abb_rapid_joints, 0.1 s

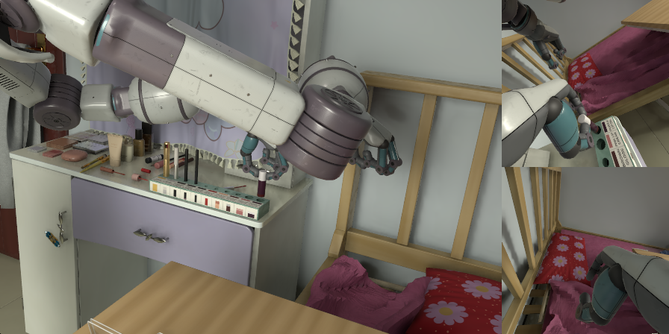R joints 66 58 -46 94 31 -108 130, 717 -563 160, 24 -6 -97, -28 -96 -1, 18, tips 24 32 134, 26 85 135, 9 54 93. L joints 71 1 -62 81 -126 67 164, 654 -306 95, 1 -1 -100, -20 98 -1, 6, tips 24 -38 133, 27 -73 135, 9 -56 78. Torso joints 486. Base. Camera -440 -879 551, 82 46 -33, 51 -86 8
T_ROB_R: MoveAbsJ [65.5,57.5,-46.0,94.3,30.6,-108.0,130.3], vmax, fine, tool0;
T_ROB_R: g_MoveTo 17.5;
T_ROB_R: Set_thumb [24.3,31.7,133.5];
T_ROB_R: Set_index [25.6,85.1,134.9];
T_ROB_R: Set_middle [8.6,54.1,92.6];
T_ROB_L: MoveAbsJ [71.1,1.4,-62.0,80.7,-126.4,66.8,163.6], vmax, fine, tool0;
T_ROB_L: g_MoveTo 6.3;
T_ROB_L: Set_thumb [24.3,-37.5,133.1];
T_ROB_L: Set_index [27.0,-72.8,135.4];
T_ROB_L: Set_middle [9.0,-55.7,78.3];
Set_torso [486.1];
Set_base [0.0,0.0,0.0];

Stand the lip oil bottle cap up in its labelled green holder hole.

T_ROB_R: MoveAbsJ [65.5,57.6,-46.0,94.3,30.7,-107.9,130.3], vmax, fine, tool0;
T_ROB_R: g_MoveTo 18.0;
T_ROB_R: Set_thumb [24.4,31.6,133.6];
T_ROB_R: Set_index [25.7,85.1,134.8];
T_ROB_R: Set_middle [8.7,54.7,92.2];
T_ROB_L: MoveAbsJ [70.9,1.3,-62.1,80.5,-126.7,66.4,163.4], vmax, fine, tool0;
T_ROB_L: g_MoveTo 0.0;
T_ROB_L: Set_thumb [25.5,-45.8,130.6];
T_ROB_L: Set_index [28.8,-63.0,130.4];
T_ROB_L: Set_middle [9.0,-55.7,78.2];
Set_base [0.1,0.1,0.0];
